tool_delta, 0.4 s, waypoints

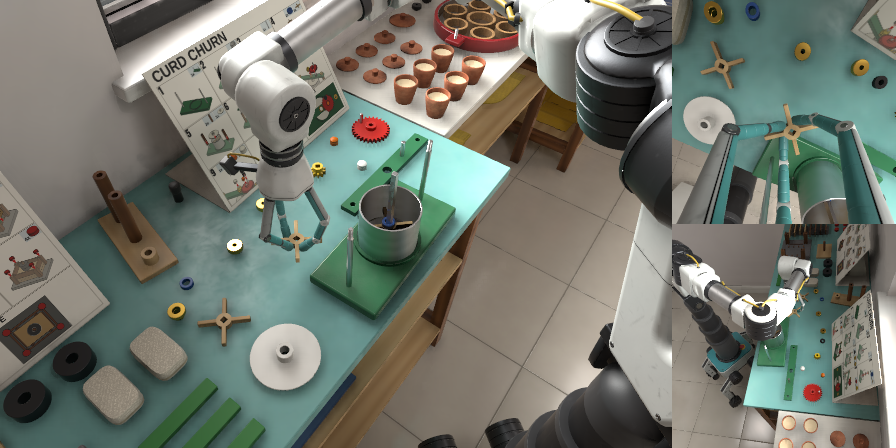R -78 671 526, -1 100 0, 62 1 78, 15, tips 0 -3 198, 17 9 199, -17 9 199. Base. Camera 1556, 0 76 65, 100 0 0

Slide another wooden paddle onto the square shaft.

R444561408499499501485t500502499i491497498m510498497 B500500500
